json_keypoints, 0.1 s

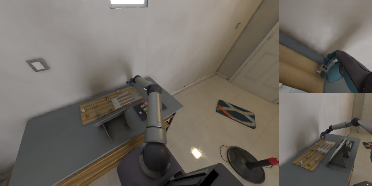R 813 -260 787, 16 -2 -99, 98 -11 16, 22, tips 15 28 124, 24 66 125, 7 65 126, -10 40 66, -22 40 59. Base. Head -31 44. Camera 14 110 1518, 61 -36 -70, -51 -86 0
{"arm": {"points": [793.2, -257.9, 905.6, 792.0, -257.5, 783.7, 833.6, -262.4, 790.7], "thumb": [14.8, 27.8, 124.4], "index": [23.6, 65.5, 125.3], "middle": [6.6, 65.1, 125.5], "ring": [-9.8, 40.2, 65.9], "little": [-21.6, 39.5, 59.5]}, "base": [0.0, 0.0, 0.000], "head": [-0.537, 0.776]}

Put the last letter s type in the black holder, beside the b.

{"arm": {"points": [793.4, -257.9, 911.1, 799.5, -258.4, 790.4, 826.4, -261.5, 794.9], "thumb": [14.8, 28.8, 124.3], "index": [23.6, 62.5, 125.2], "middle": [6.6, 64.2, 125.5], "ring": [-9.8, 40.2, 66.0], "little": [-21.4, 39.5, 59.5]}, "base": [0.0, 0.2, 0.000]}
